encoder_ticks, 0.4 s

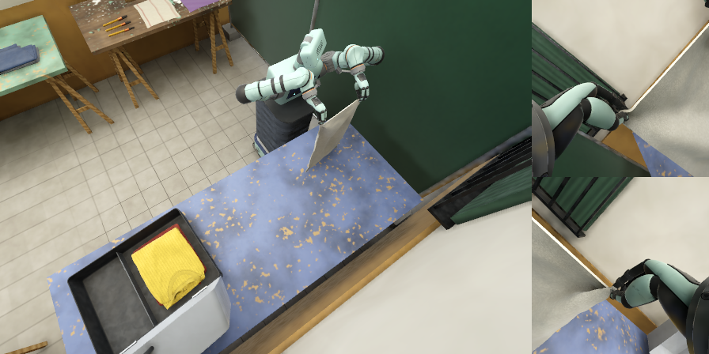R joints 156 82 -96 102 -120 92 -153, 526 -227 488, 37 -2 -93, 93 -3 37, 0, tips 14 36 103, 18 50 106, 3 45 104. L joints 132 48 -57 91 108 -115 101, 525 14 488, 38 -6 -92, -91 14 -38, 0, tips 13 -39 102, 18 -48 105, 2 -43 102. Torso joints 166. Base. Camera 971 -822 1397, -34 23 -91, 54 84 1
3819,2979,953,3207,685,3093,309,0,14,36,103,18,50,106,3,45,104,3554,2594,1397,3085,3276,739,3193,0,13,-39,102,18,-48,105,2,-43,102,166,0,0,2048

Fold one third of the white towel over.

3841,2964,997,3175,646,3163,275,0,18,68,82,16,23,91,4,35,99,3607,2597,1404,3062,3307,711,3194,0,18,-69,82,16,-24,92,4,-36,99,167,0,0,2048
